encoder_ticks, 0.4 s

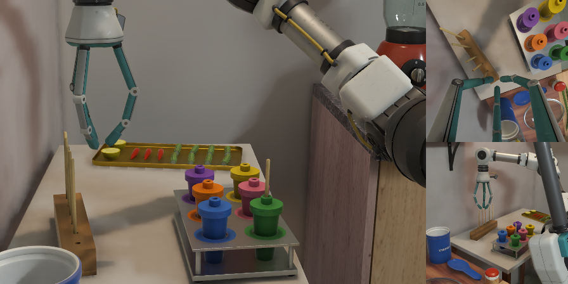R joints -20 136 51 82 -54 96 87, 607 -251 1001, -1 4 -100, -51 86 4, 18, tips 0 -15 200, 13 7 200, -13 8 200. Torso joints 131. Camera 657 807 1301, -20 -94 -28, -98 21 1
1826,3593,2628,2980,1431,3142,3038,18,0,-15,200,13,7,200,-13,8,200,131

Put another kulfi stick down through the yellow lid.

1775,3625,2628,2893,1417,3132,2968,18,0,-15,200,13,7,200,-13,8,200,132
